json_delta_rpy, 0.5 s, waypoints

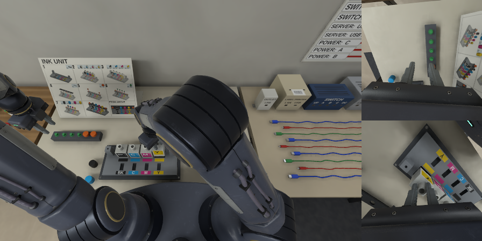R 328 96 915, 0 0 -100, -76 65 0, 19. L 377 527 974, 0 0 -100, 99 -17 0, 32. Base. Head 0 57. Camera 42 3 1544, 54 0 -84, 0 -100 0

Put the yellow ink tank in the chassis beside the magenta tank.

{"right": {"position": {"x": -1.1, "y": 0.0, "z": -4.9}, "rotation": {"roll": 0.1, "pitch": 0.3, "yaw": -0.7}, "grip": 0.00}, "left": {"position": {"x": 0.2, "y": -0.1, "z": -0.1}}, "base": {"forward": 0.1, "left": 0.0, "turn_left": 0.0}}
